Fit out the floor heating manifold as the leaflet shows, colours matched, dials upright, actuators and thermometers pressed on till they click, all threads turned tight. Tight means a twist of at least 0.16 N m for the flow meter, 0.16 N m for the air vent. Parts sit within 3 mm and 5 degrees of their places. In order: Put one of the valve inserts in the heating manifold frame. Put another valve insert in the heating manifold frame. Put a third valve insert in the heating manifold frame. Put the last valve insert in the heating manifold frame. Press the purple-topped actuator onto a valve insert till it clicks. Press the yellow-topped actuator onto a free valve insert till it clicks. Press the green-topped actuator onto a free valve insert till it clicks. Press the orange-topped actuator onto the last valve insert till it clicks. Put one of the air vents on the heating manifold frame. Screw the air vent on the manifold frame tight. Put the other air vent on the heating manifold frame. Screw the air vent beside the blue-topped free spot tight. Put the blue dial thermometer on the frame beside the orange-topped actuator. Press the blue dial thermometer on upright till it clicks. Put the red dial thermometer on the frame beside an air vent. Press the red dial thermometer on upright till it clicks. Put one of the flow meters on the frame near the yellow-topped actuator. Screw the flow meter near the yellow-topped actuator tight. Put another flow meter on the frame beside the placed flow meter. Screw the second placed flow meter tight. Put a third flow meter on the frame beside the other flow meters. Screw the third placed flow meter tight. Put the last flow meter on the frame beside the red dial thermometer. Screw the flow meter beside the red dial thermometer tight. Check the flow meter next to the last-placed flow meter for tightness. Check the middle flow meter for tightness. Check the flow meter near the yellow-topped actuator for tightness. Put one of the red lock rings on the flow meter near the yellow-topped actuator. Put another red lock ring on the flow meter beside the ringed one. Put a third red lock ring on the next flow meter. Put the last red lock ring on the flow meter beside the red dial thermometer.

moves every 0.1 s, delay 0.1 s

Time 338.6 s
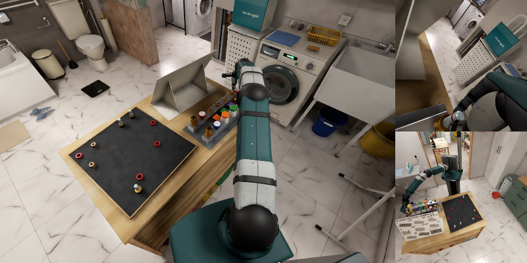C552 R550668471500600500511500599003t514533624i516558625m507545569e541592357 E482552

Rt503496500i499505500
Rt501496500
R500500500t497497500i503503500
Rt491500500i508500500
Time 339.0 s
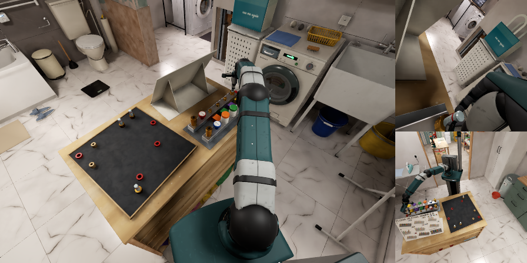C552 R550668471500600500511500599009t516529624i516562625m507545569e541592357 E482552

Rt488504500i512496500
Rt489506500i510494500
Rt497509499i503492499
Rt506513498i496488497
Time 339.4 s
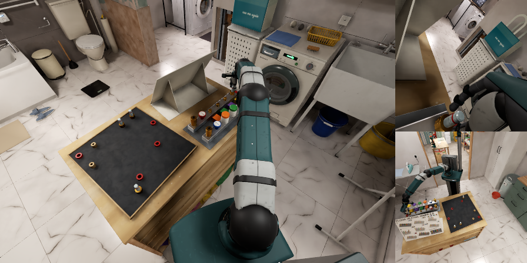C552 R551668471500600500511500599000t504536624i527555625m507545569e541592357 E482552

Rt512516497i493484495
Rt514510498i495488496
hold
Rt513510497i495489495
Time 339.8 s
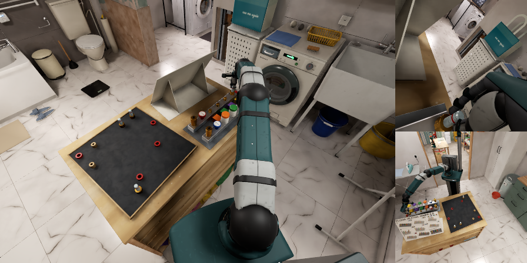C552 R551668471500600500511500599000t507536624i525554626m507545569e541592357 E482552

Rt513512496i495488494
Rt513513495
Rt513515494i497486493
hold
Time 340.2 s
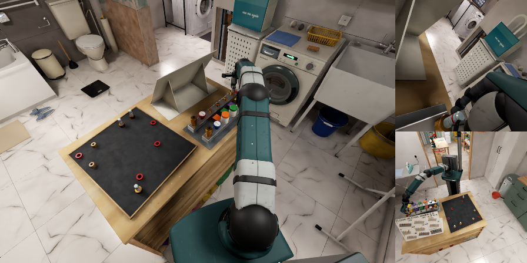C552 R550668471500600500511500599001t509534624i521556626m507545569e541592357 E482552

Rt512517494
hold
Rt506500500i497501500
Rt505497500i497504500
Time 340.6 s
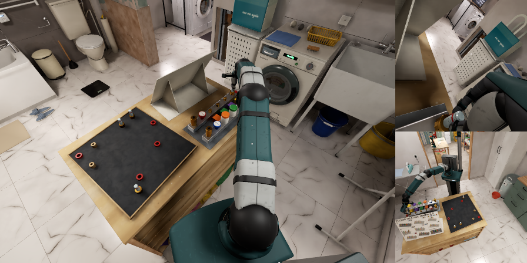C552 R550669471500600500511500599003t512533624i518558626m507545569e541592357 E482552

Rt504496500i497505500
Rt500497500i501503500
Rt493499500i506501500
R500500500t489503500i511498500
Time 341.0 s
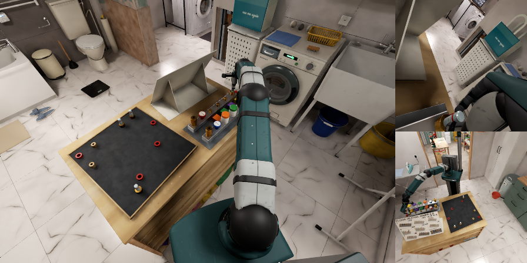C552 R550668471500600500511500599009t514529624i517562626m507545569e541592357 E482552

Rt488506500i511495500
Rt493507499i506493499
Rt503510499i499490498
Rt510514497i494485495
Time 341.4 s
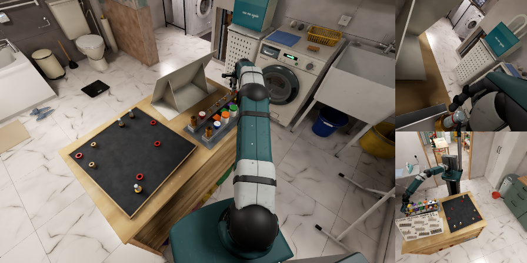C552 R550669471500600500511500599000t505536624i526554625m507545569e541592357 E482552

Rt512515497i493485495
R500500500t513510498i495489496
hold
Rt514511497i497489495
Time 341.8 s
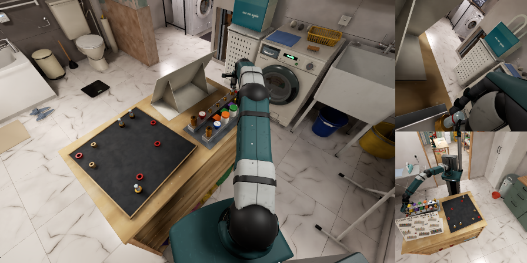C552 R550668471500600500511500599000t506536624i524554626m507545569e541592357 E482552

Rt514513496i496488494
Rt514514495
Rt513515494i496486493
Rt512516494
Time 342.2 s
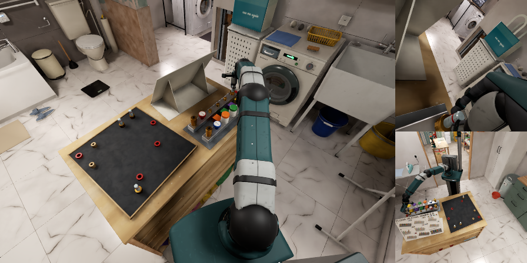C552 R550668471500600500511500599002t510534624i519557626m507545569e541592357 E482552

Rt511517494
Ri501484494
Rt504499499i499502500
Rt504496499i499505500
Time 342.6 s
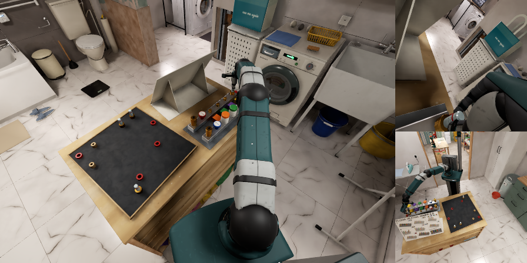C552 R550669471500600500511500599004t514532624i516558626m507545569e541592357 E482552

Rt502496500
Rt496498500i504502500
Rt490501500i509499500
Rt487505500i511496500
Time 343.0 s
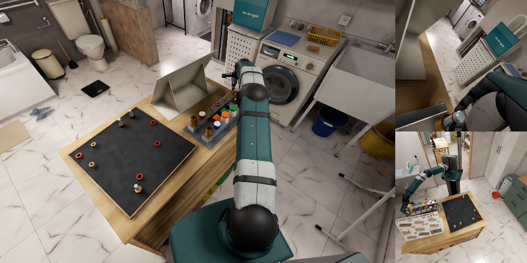C552 R550669471500600500511500599009t512529624i519562626m507545569e541592357 E482552

R500500500t491506500i509494500
Rt499509500i502492499
Rt508513498i496487496
Rt512515497i493484494
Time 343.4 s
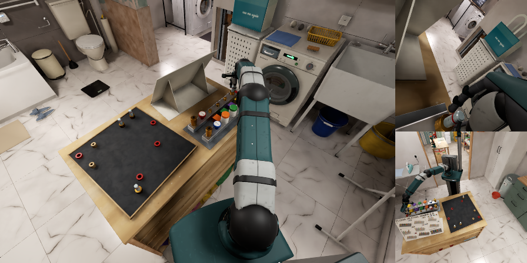C552 R550669471500600500511500599000t506537624i526554625m507545569e541592357 E482552

Rt514510498i495489496
Ri495489496
Rt513511497
Rt513512496i496488494
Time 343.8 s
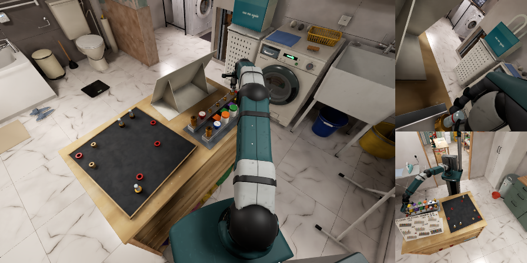C552 R550668471500600500511500599000t508535625i523555626m507545569e541592357 E482552

Rt512514495i496487494
Rt513515494i497486493
Rt513516494i497486494
Ri498485494
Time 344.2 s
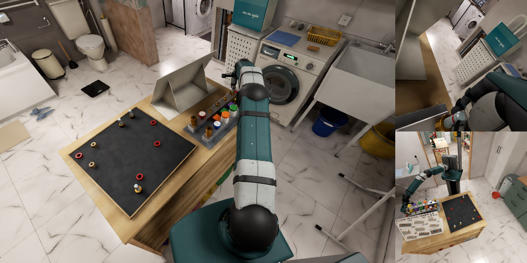C552 R550669471500600500511500599001t508534624i520556625m507545569e541592357 E482552

Rt513517494
Rt509498500i497503500
Rt509496500i498505500
Rt508495500i499506500
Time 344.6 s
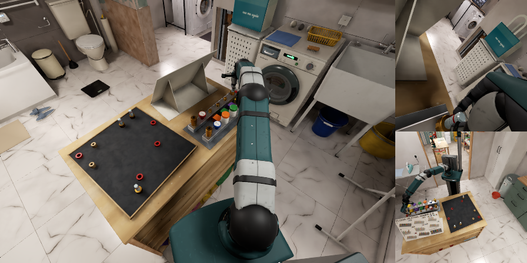C552 R550669471500600500511500599007t515531624i516560626m507545569e541592357 E482552

Rt500497500i502503500
Rt492500500i507500500
Rt488504500i511497500
Rt488506500i510495500
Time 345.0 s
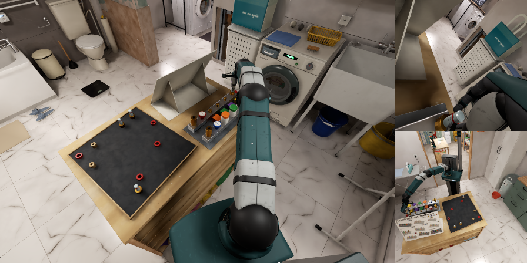C552 R550669471500600500511500599008t509530624i522561626m507545569e541592357 E482552

Rt495508500i505493499
Rt504511499i497489497
Rt511515497i493484495
Rt514510498i494488496
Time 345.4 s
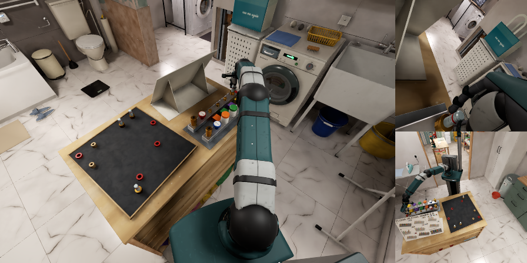C552 R550669471500600500511500599000t505537624i525554625m507545569e541592357 E482552

Ri496489496
Rt514510497
Rt513512497i496488495
Rt514512496i496488494
Rt514513495i496487493
Rt515514495i497487494
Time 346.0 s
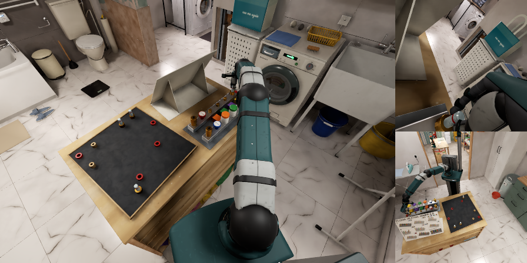C552 R550669471500600500511500599000t505536624i522554625m507545569e541592357 E482552

Rt515515495
hold
Rt512515496
Rt513508498i499493497
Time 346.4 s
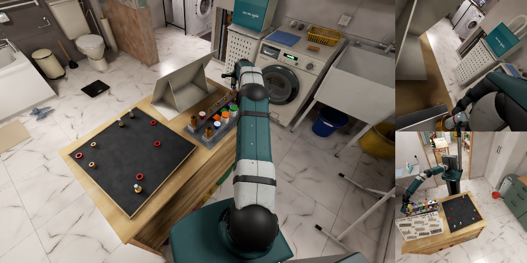C552 R550669471500600500511500599000t503536623i519555625m507545569e541592357 E482552

Rt513498501i497503500
Rt514493501i497508500
Rt511495501
hold
Rt500498500
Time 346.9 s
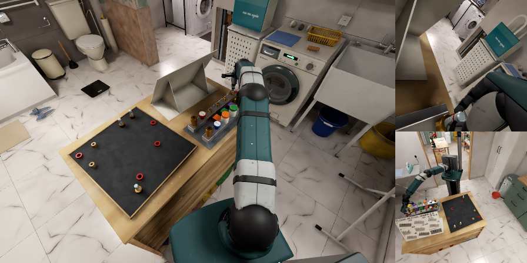C552 R550669471500600500511500599009t516529624i516562625m507545569e541592357 E482552

Rt499499500
Rt500501500
Rt499501500i499501500m500500502
Ri499502500
Rt499498500i499504500
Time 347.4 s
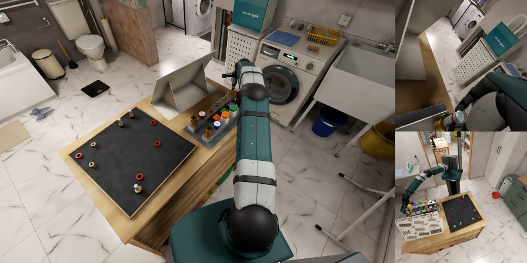C552 R550669471500600500511500599009t516529624i515563625m507545570e541592357 E482552

Rm500500502
R500501500
hold
R500501500m499499501
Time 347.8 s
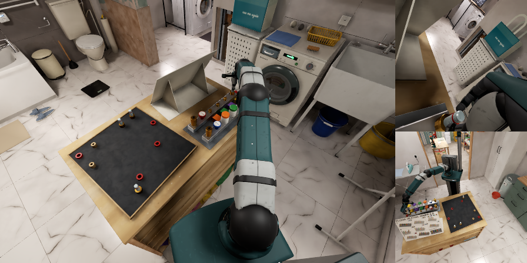C552 R550669471500600500511500599013t515527624i515566625m507545572e541592357 E482552

hold
R500501500m500499501
Rm500499501
hold
R500500500m500500501
R500501500
hold
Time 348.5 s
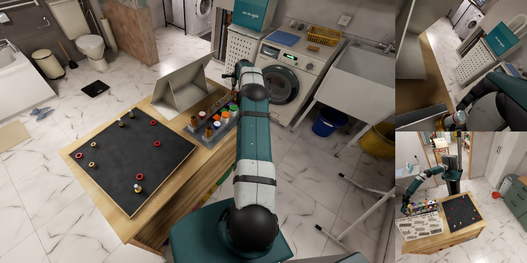C552 R550669471500600500511500599013t515527624i515566625m506543574e541593357 E482552

hold
hold
R500501499
hold
R500501500
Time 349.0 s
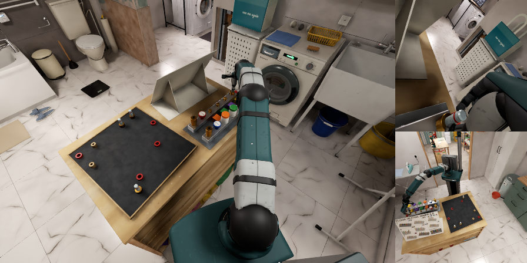C552 R550670470500600500511500599013t515527624i515567625m506544574e541592357 E482552

hold
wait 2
R500499500
R500498500
R500497500
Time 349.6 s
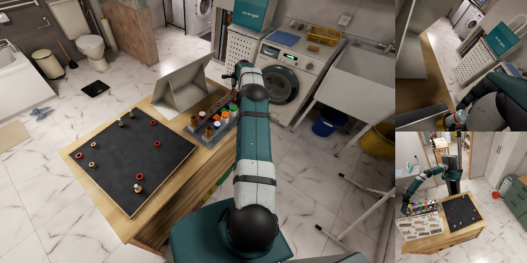C552 R550670471500600500511500599013t515527624i515567625m506544574e541593357 E482552

hold
R500498500
R500498500
hold
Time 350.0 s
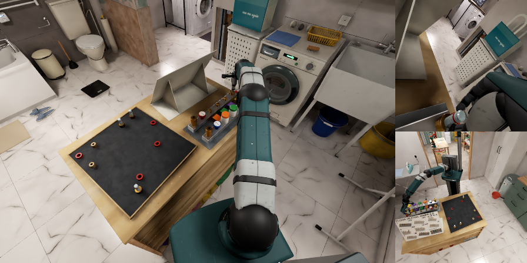C552 R550669471500600500511500599013t515527624i515567625m506544574e541592357 E482552

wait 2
Rt500504500i500497500
hold
Rt500504500i500497500
Rt500504500i500496500
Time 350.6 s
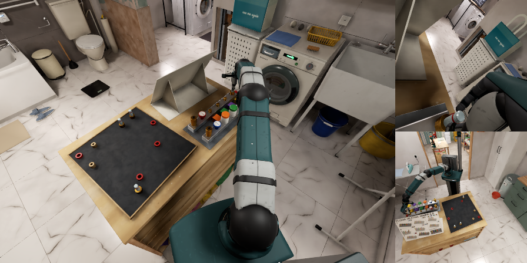C552 R550669471500600500511500599009t515530624i515564625m506544574e541592357 E482552

hold
Rt500499500i501496500
Ri501496500
hold
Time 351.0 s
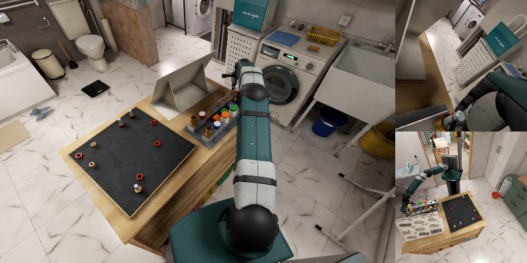C552 R550669471500600500511500599006t515530624i516560625m506544574e541592357 E482552

Rt500501500i499500500
Rt500507498i500495498m500500499
Rt501513496i501489496m500500497
Rt501516495i502486495
Rm500500497
Rm500500497
Rm500500497
Rm500500497
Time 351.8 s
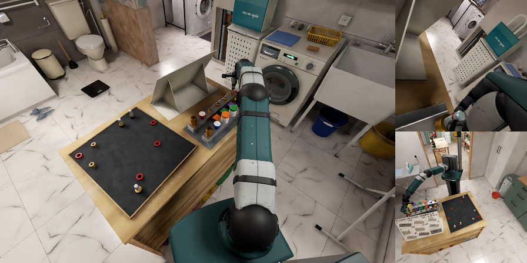C552 R550669471500600500511500599003t515533624i516558625m507544569e541592357 E482552

Rm500500497
hold
Rm500500497
hold
Rm500500497
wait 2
Rt501507498i501493498
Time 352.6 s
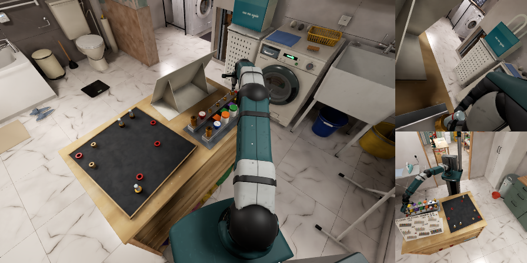C552 R550669471500600500511500599005t515531624i516560625m507544565e541592357 E482552

Rt499500500i500499500m500500501
Rt500498500i500502500
Rt500496500i500504500
Rt500493500i500509500m500500502
Rt500492500i499509500
Rt500495500m500497505
hold
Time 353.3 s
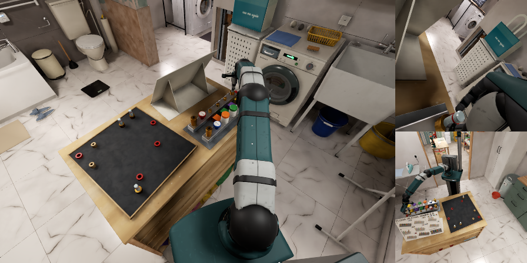C552 R550669471500600500511500599017t515524624i515569625m507543567e541592357 E482552

R500492500m499500506
R500477500
R500461500m500502504
R500449499m500501502
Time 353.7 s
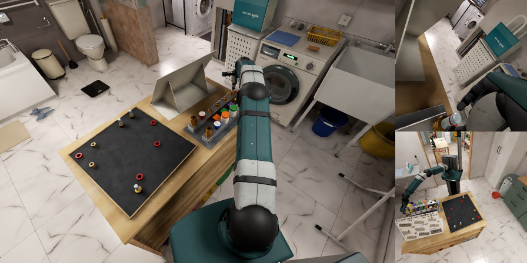C552 R550663471500600500511500599018t515524624i515570625m506543572e541588356 E482552

R500443500
R500441500
R499441499
R498441498
